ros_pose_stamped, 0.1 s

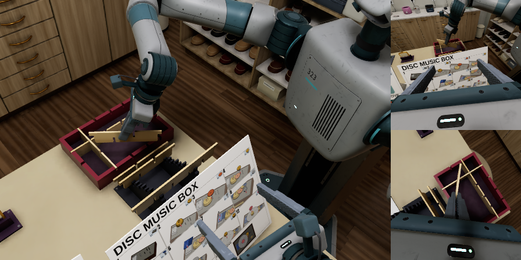R 604 -229 139, 37 -15 -92, -40 -92 -1, 4. L 518 173 321, 1 -86 -51, -99 -8 11, 128. Camera 759 383 906, -35 -54 -77, -88 47 7
right_pose: {position: {x: 0.6037, y: -0.2293, z: 0.1388}, orientation: {x: 0.958, y: -0.199, z: 0.201, w: 0.038}}
right_gripper: {position: 0.0038}
left_pose: {position: {x: 0.5177, y: 0.1730, z: 0.3208}, orientation: {x: 0.655, y: -0.570, z: 0.330, w: 0.370}}
left_gripper: {position: 0.1280}

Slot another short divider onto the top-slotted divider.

right_pose: {position: {x: 0.6205, y: -0.2862, z: 0.1269}, orientation: {x: 0.901, y: -0.381, z: 0.193, w: 0.081}}
right_gripper: {position: 0.0000}
left_pose: {position: {x: 0.5178, y: 0.1731, z: 0.3205}, orientation: {x: 0.655, y: -0.570, z: 0.330, w: 0.369}}
